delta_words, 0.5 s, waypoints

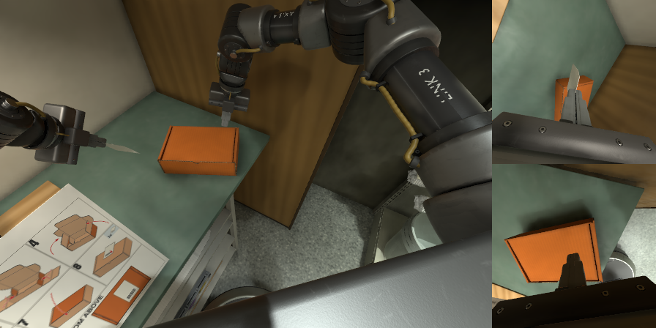R -67 465 523, -21 98 1, 98 21 -4, 0. L -358 383 357, 10 82 56, 14 -57 81, 0. Base. Camera 1389, 0 80 60, 100 0 0

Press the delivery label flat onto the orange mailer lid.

R right 0 L right 160 down 25 away 102 ccw 8 close 1
